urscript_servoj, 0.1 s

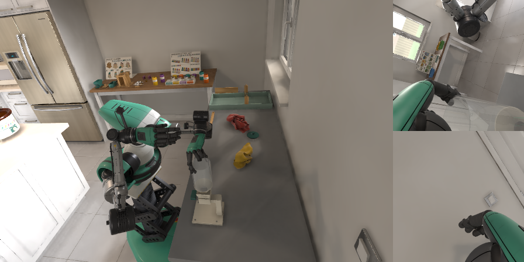R joints 102 42 -16 130 59 -97 115, 404 -116 536, 54 82 -20, 84 -50 21, 96, tips 15 -12 123, 21 106 124, 4 106 125, -13 107 122, -28 104 102. L joints 103 13 -45 87 91 -86 -37, 497 -83 335, 38 -20 -91, 24 96 -11, 87, tips 16 4 125, 24 -99 126, 6 -96 126, -10 -43 56, -22 -42 51. Torso joints 166. Base. Camera 864 -739 992, -41 74 -54, 90 41 -12
servoj([1.7741, 0.7246, -0.2796, 2.2741, 1.0356, -1.6929, 2.0070]) # right
rq_move(0) # right
set_thumb([0.015, -0.012, 0.123]) # right
set_index([0.021, 0.106, 0.124]) # right
set_middle([0.004, 0.106, 0.125]) # right
set_ring([-0.013, 0.107, 0.122]) # right
set_little([-0.028, 0.104, 0.102]) # right
servoj([1.7916, 0.2270, -0.7783, 1.5215, 1.5821, -1.5045, -0.6387]) # left
rq_move(24) # left
set_thumb([0.016, 0.004, 0.125]) # left
set_index([0.024, -0.099, 0.126]) # left
set_middle([0.006, -0.096, 0.126]) # left
set_ring([-0.010, -0.043, 0.056]) # left
set_little([-0.022, -0.042, 0.051]) # left
set_torso([0.166])
set_base([0.000, 0.000, 0.0000])

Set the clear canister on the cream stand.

servoj([1.7733, 0.2350, -0.7828, 1.5440, 1.5742, -1.4954, -0.6328]) # left
rq_move(65) # left
set_thumb([0.016, -0.012, 0.127]) # left
set_index([0.024, -0.095, 0.127]) # left
set_middle([0.005, -0.084, 0.125]) # left
set_ring([-0.010, -0.044, 0.056]) # left
set_little([-0.021, -0.041, 0.052]) # left
